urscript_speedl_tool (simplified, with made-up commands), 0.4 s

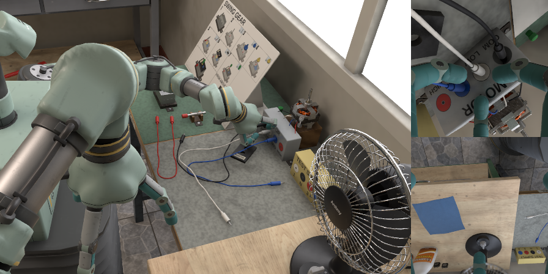R -96 484 369, -1 100 0, 24 0 97, 142, tips 0 -82 147, 71 41 147, -71 41 147. L 227 821 1019, 58 69 43, -37 -25 89, 35, tips 0 24 133, 20 -12 133, -26 -13 133. Camera 881, 4 65 76, 100 -7 0

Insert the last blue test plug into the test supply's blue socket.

right: speedl(in_tool([0.000, 0.000, 0.000, 0.00, 0.00, 0.00]), a=5)
right: rq_move(0)
right: set_thumb([0.000, 0.000, 0.000])
right: set_index([0.000, 0.000, 0.000])
right: set_middle([0.000, 0.000, 0.000])
left: speedl(in_tool([-0.034, -0.110, -0.113, 0.25, 0.40, 0.06]), a=5)
left: rq_move(196)
left: set_thumb([0.000, 0.000, 0.000])
left: set_index([-0.002, 0.000, 0.000])
left: set_middle([0.012, 0.001, -0.002])
